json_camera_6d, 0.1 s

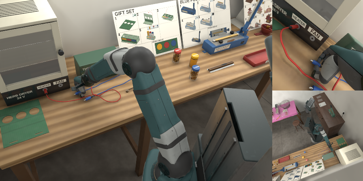R -287 18 1185, -18 74 65, -51 -63 59, 3, tips 17 33 106, 18 58 108, 6 44 70. Base. Camera 858, 6 -71 -70
{"arm": {"position": [-0.287, 0.018, 1.185], "rotation": [-0.844, 0.224, -0.487, -0.507, -0.632, 0.586], "gripper": 0.003, "thumb": [0.017, 0.033, 0.106], "index": [0.018, 0.058, 0.108], "middle": [0.006, 0.044, 0.070]}, "base": [0.000, 0.000, 0.000]}

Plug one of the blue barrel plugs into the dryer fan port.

{"arm": {"position": [-0.293, 0.021, 1.181], "rotation": [-0.879, 0.051, -0.475, -0.381, -0.675, 0.632], "gripper": 0.003, "thumb": [0.017, 0.033, 0.106], "index": [0.018, 0.058, 0.108], "middle": [0.006, 0.044, 0.071]}, "base": [0.000, 0.000, 0.000]}
